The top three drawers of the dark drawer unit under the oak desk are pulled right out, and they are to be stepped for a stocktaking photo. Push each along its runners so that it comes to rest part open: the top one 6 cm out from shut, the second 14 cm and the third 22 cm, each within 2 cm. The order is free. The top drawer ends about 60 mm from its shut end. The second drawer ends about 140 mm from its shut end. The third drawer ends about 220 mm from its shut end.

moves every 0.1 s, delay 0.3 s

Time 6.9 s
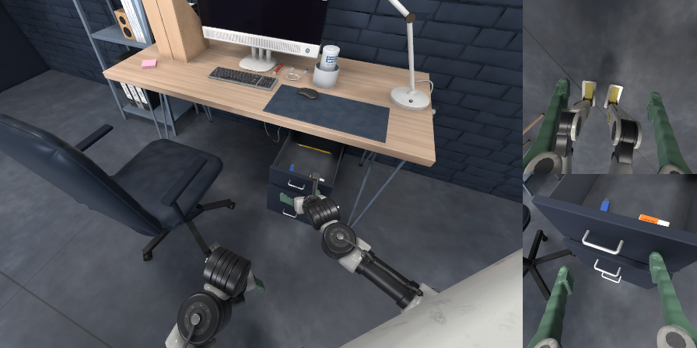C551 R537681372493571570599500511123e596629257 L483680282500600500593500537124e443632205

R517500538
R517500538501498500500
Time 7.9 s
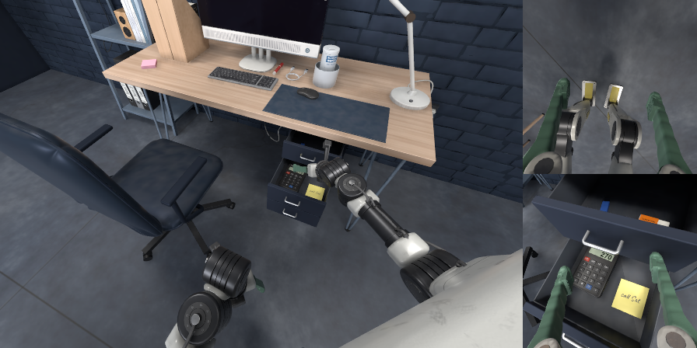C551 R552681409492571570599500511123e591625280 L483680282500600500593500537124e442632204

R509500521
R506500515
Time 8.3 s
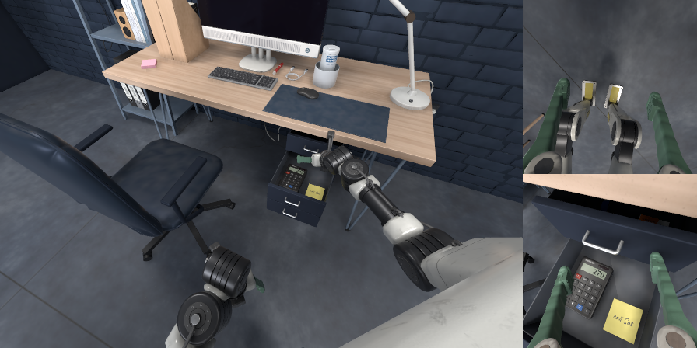C551 R557681420493571570599500511123e589621290 L483680282500600500593500537124e442632204

hold
hold
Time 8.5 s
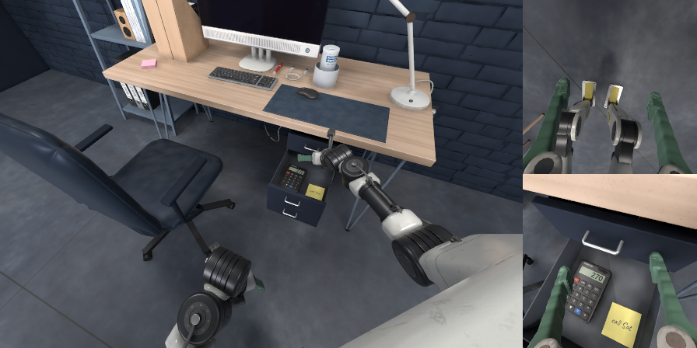C551 R558681422493571570599500510123e588620293 L483680282500600500593500537124e442632204

R499500497
R495500488
R487501472
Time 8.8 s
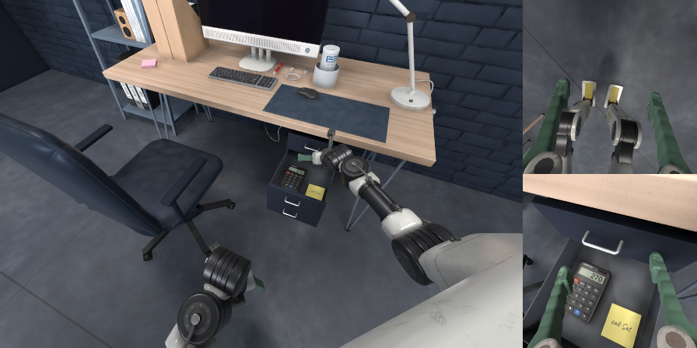C551 R558681422493571570599500510123e588619293 L483680282500600500593500537124e442632204

R481500459 L500500500
R478500451
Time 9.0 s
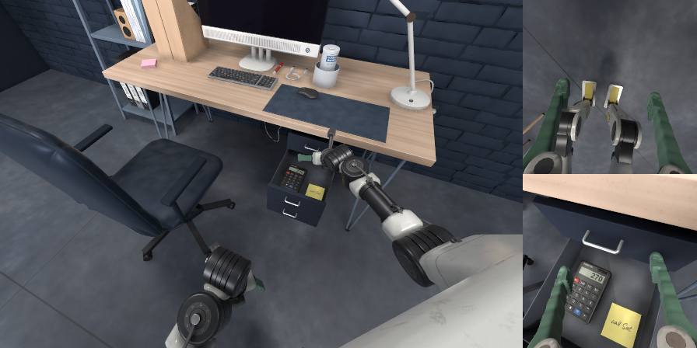C551 R558681421492571570599500511124e589620292 L483680281500600500593500537124e442631204

R478500450
R478501449
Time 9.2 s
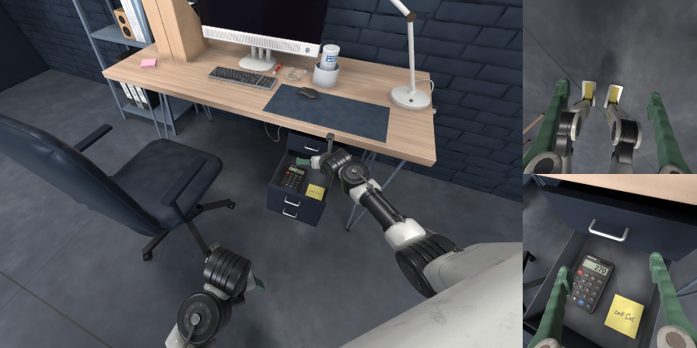C551 R555681414492571570599500512124e590622287 L483680281500600500593500537124e442631204

R477501449
R477501449
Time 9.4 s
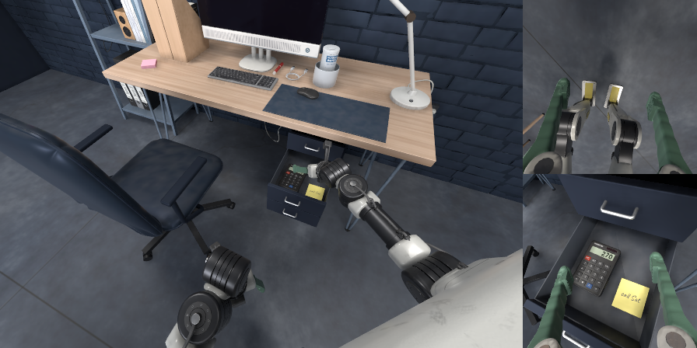C551 R550681403492571570599500512124e592625279 L483680282500600500593500537124e442632204

R477501449e509503472
R477502449
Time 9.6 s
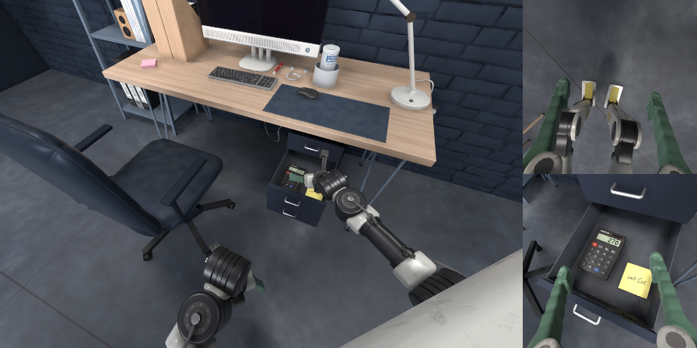C551 R545681392491571570599500512124e593627270 L483680282500600500593500537124e442631204

R479506451
R481517458
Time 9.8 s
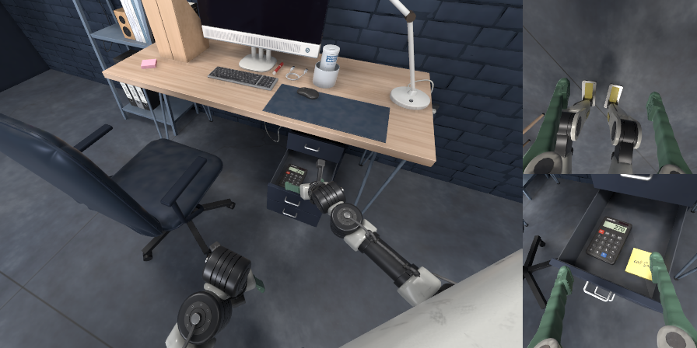C551 R541681381491571570599500512124e595628263 L483680282500600500593500537124e443631204

R486529468
R493541484
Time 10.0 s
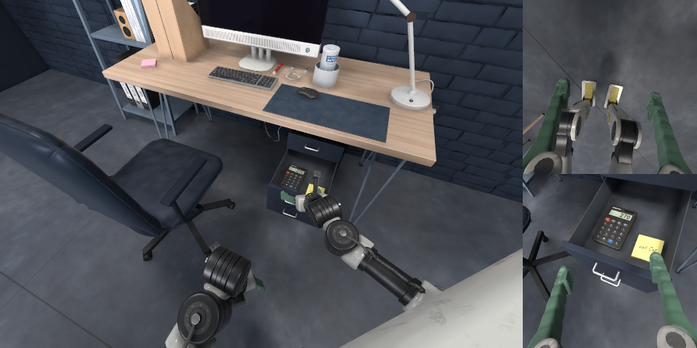C551 R536682370491571570599500512124e597629257 L483680281500600500593500537124e442631204

R499546499
R505536511
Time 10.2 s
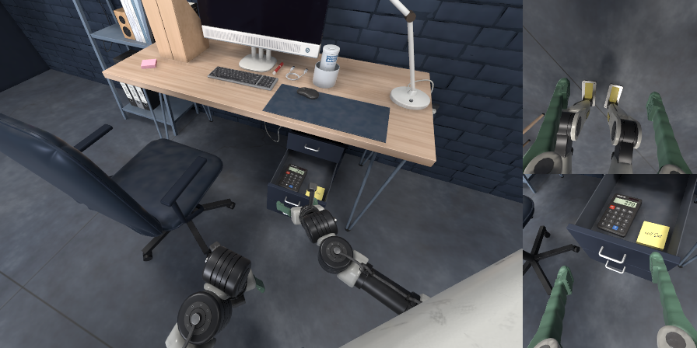C551 R532688360491571570599500512124e595630251 L483680282500600500593500537124e442632204

R508520519
R510508522
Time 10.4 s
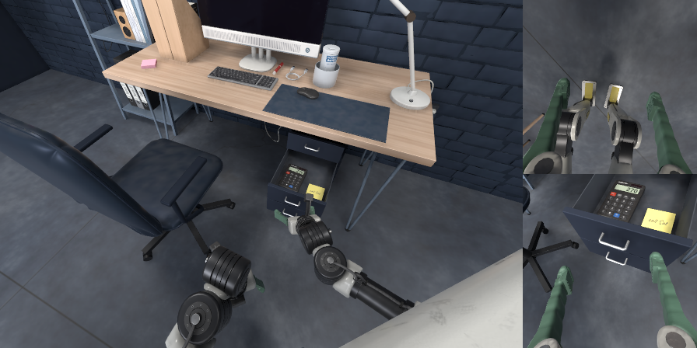C551 R531696359492571570599500512124e594630250 L483680282500600500593500537124e442632204

R510503521
R511500525e504497518
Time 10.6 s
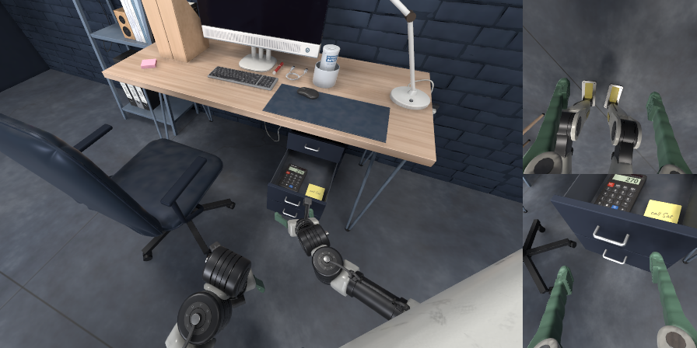C551 R533703363492570571599500512124e591630253 L483680281500600500593500537124e442631204

R513500531
R516500536
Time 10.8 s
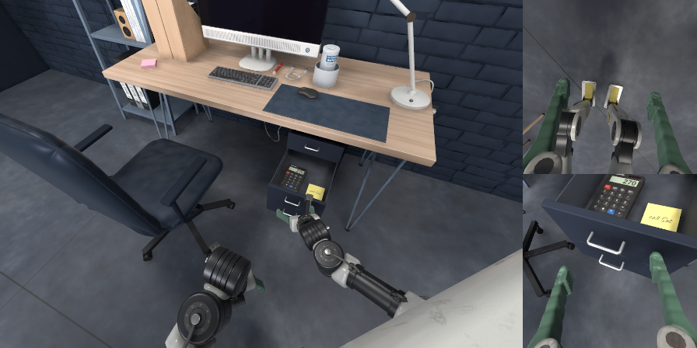C551 R534704366492571570599500512124e591630254 L483680282500600500593500537124e442631204

R517500537
R517499537
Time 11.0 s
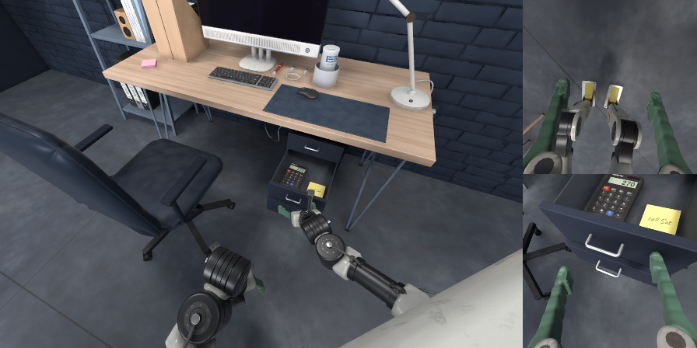C551 R537704374492571570599500511124e592630260 L483680282500600500593500537124e442632205

R517499537
R517499537
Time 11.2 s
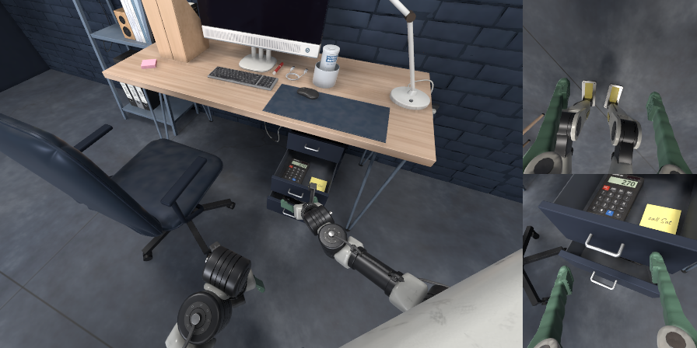C551 R540704379492571570599500512124e591629262 L483680282500600500593500537124e442632204

R516499536
R515499532
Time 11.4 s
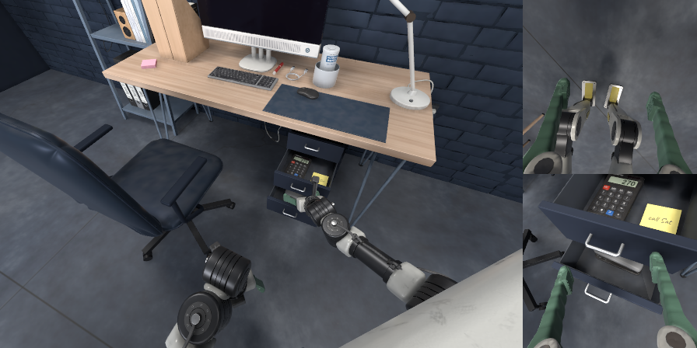C551 R544704388492571570599500512124e591628270 L483680282500600500593500537124e442632204

R513499528
R510499520
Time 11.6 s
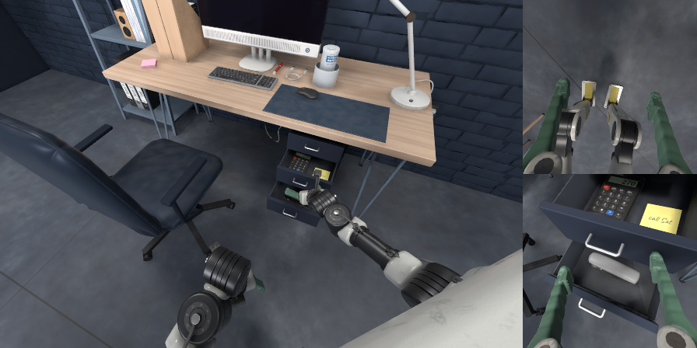C551 R547704396491571570599500512124e590626276 L483680282500600500593500537124e442632204

R506499513
R504499507
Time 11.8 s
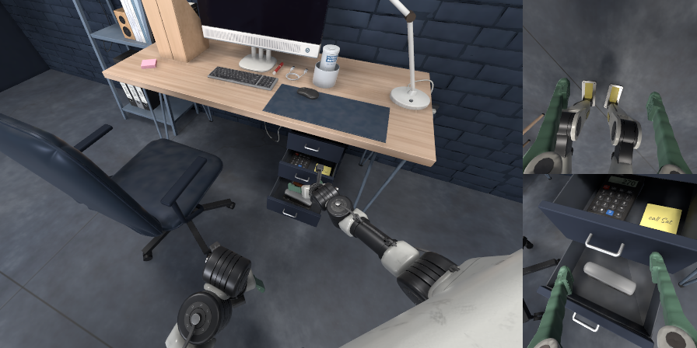C551 R549704400491571570599500512123e589626278 L483680282500600500593500537124e442632204

hold
hold
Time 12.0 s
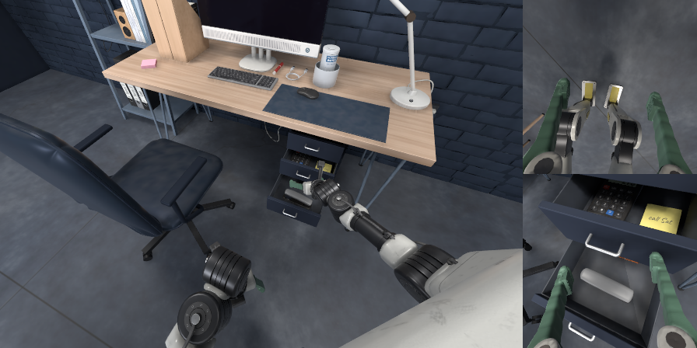C551 R550704404491571570599500512123e589624282 L483680282500600500593500537124e442631204

R499499496
R495499487
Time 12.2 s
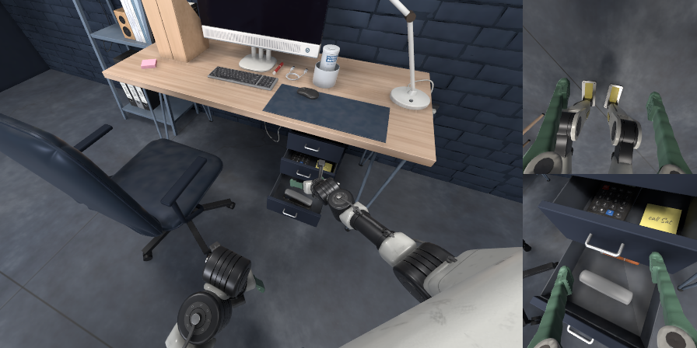C551 R550704404492571570599500512123e588624283 L483680282500600500593500537124e442631204

R487500471
R481500459
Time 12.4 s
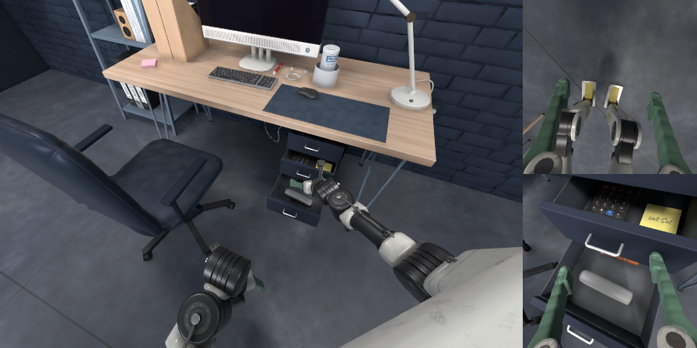C551 R550704404492571570599500511124e588624282 L483680282500600500593500537124e442631204

R478500451e508509464
R478500450e507507465
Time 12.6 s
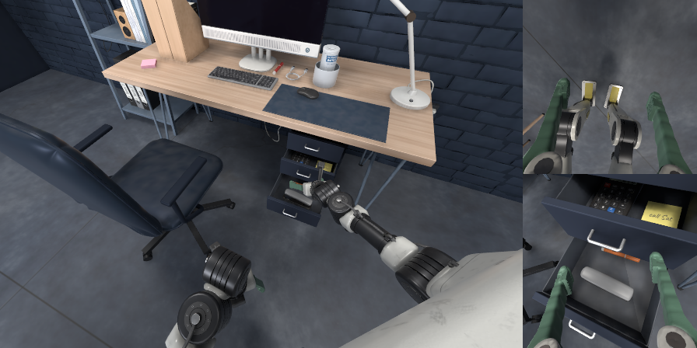C551 R549704400492571570599500512124e589625280 L483680281500600500593500537124e442631204

R478501449
R478502449
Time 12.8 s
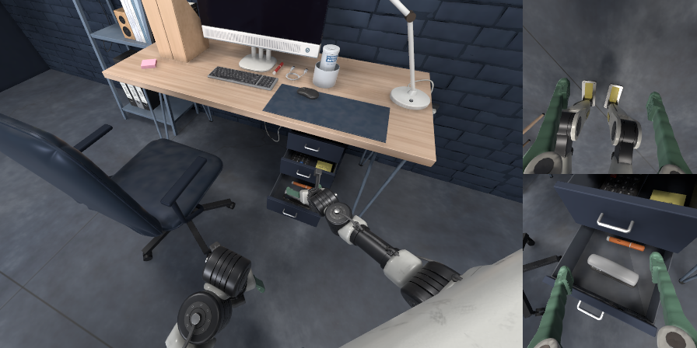C551 R543704388491571570599500512124e591628270 L483680282500600500593500537124e443631204

R479509452
R481520458
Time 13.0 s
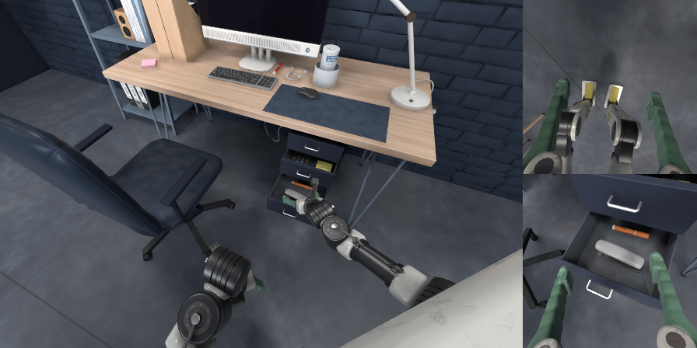C551 R539704377491571570599500512124e592629262 L483680282500600500593500537124e442631204

R487535472
R494545487
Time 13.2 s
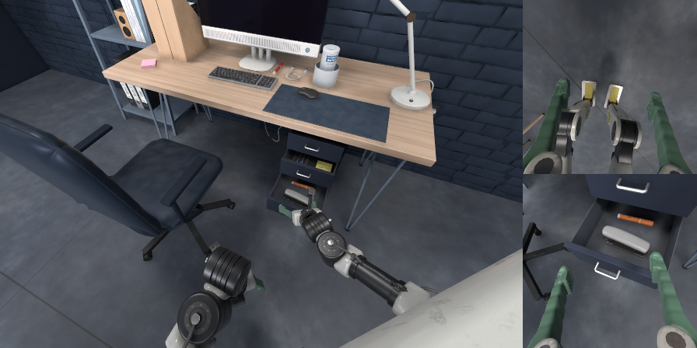C551 R535705368491571570599500512124e592630258 L483680282500600500593500537124e442632204

R501543503
R506535513
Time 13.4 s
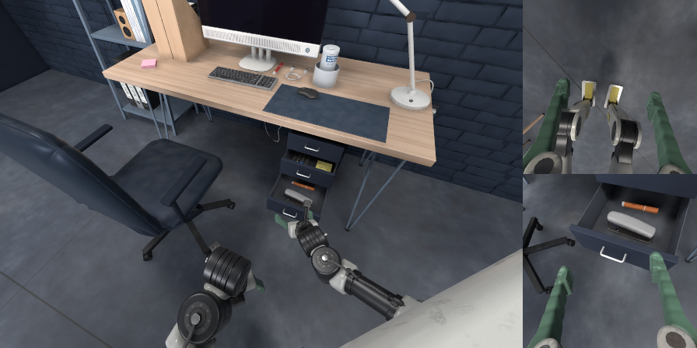C551 R532710360491571570599500512124e590631253 L483680282500600500593500537124e442632204

R508521519
R509509520
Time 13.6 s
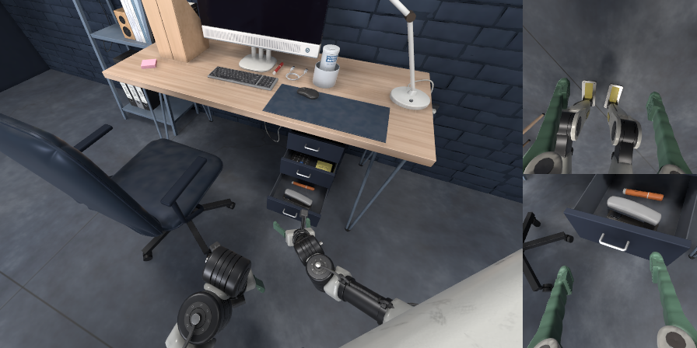C551 R531722359492570571599500512124e583631254 L483680281500600500593500537124e442631204

R510502522
R511500524
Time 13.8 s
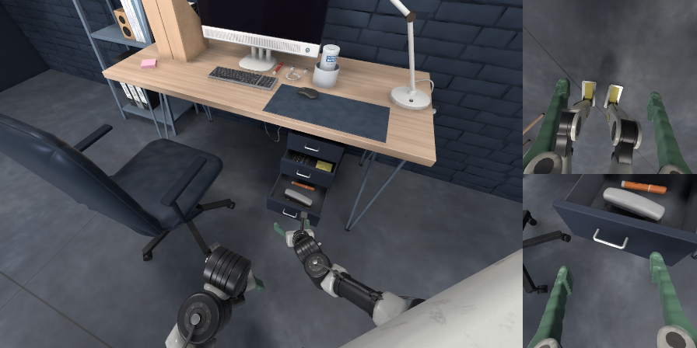C551 R533727362492570571599500512124e582631256 L483680281500600500593500537124e442631204

R514500532
R517500539
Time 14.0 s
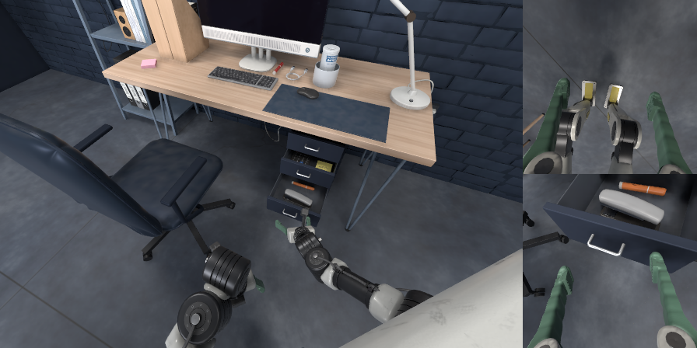C551 R534728367491570571599500512124e580631260 L483680282500600500593500537124e442631204

R516500537
R514499531
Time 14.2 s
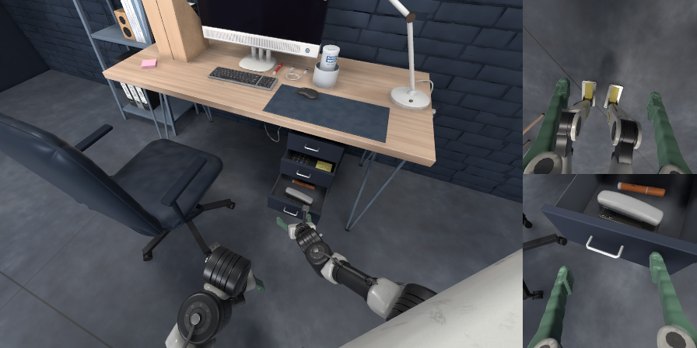C551 R537728373492571570599500511123e579630266 L483680282500600500593500537124e443632205

R511499523
R508499516
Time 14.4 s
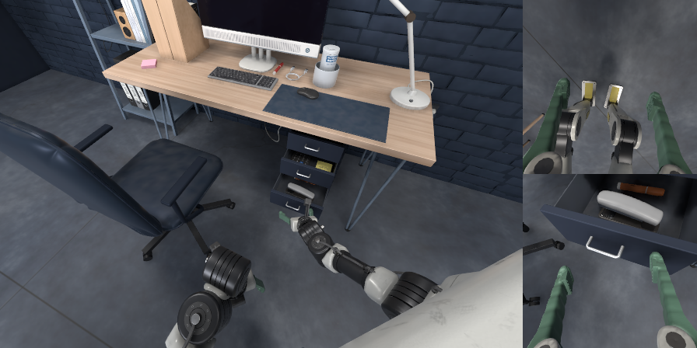C551 R539728378493571570599500511124e579630269 L483680282500600500593500537124e442632204

R505499510
hold
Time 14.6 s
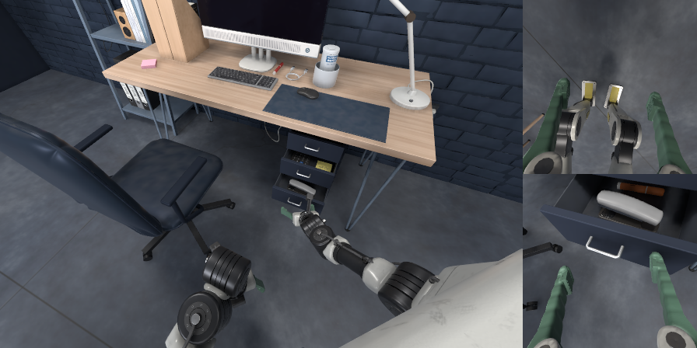C551 R542728384493571570599500511123e578628275 L483680282500600500593500537124e442632204

hold
R502497500
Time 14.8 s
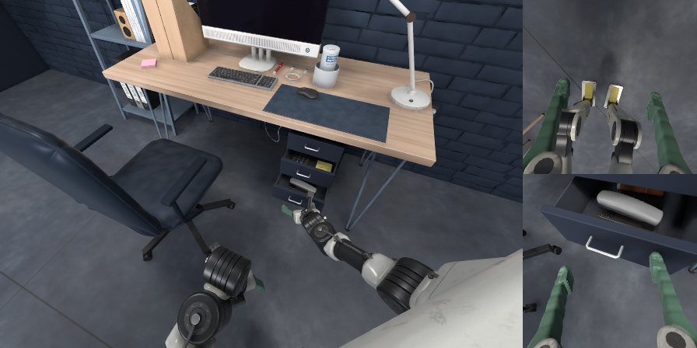C551 R542728385493571570599500511123e578628276 L483680282500600500593500537124e442632204

R501493492e516502490
R498487477e523504476
